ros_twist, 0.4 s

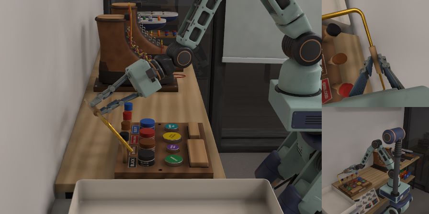R 661 205 157, 83 33 -45, 48 0 88, 21. Base. Camera 512 1558 687, -2 -93 -37, -100 2 1

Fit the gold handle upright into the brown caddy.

twist: {linear: {x: -0.022, y: -0.001, z: 0.005}, angular: {x: -0.07, y: -0.64, z: -0.23}}
gripper: {position: 0.009}
cmd_vel: {linear: {x: 0.000, y: 0.000}, angular: {z: 0.000}}
